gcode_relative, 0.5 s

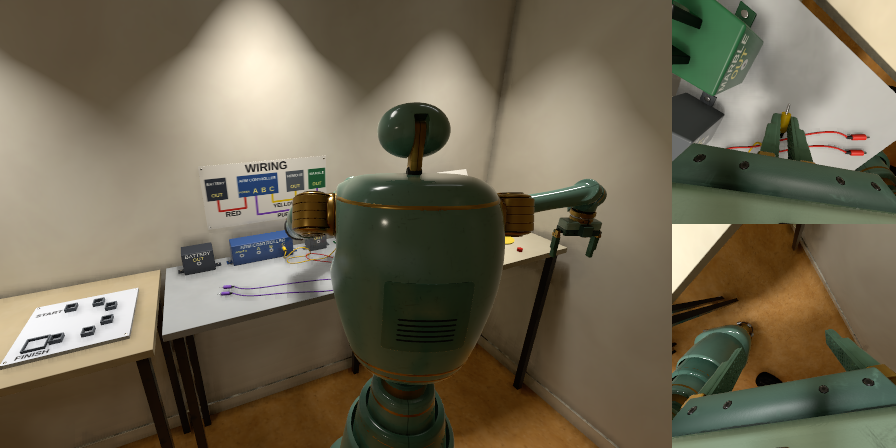R 314 -597 122, 0 0 -100, 0 -100 0, 110. L 551 126 73, 2 0 -100, -69 -72 -2, 11. Base. Camera -709 174 646, 93 1 -38, 1 -100 0

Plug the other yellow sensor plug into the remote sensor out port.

T2 G91 G1 X-22.0 Y76.4 Z0.6 A-0.4 B0.0 C38.8 S0.0
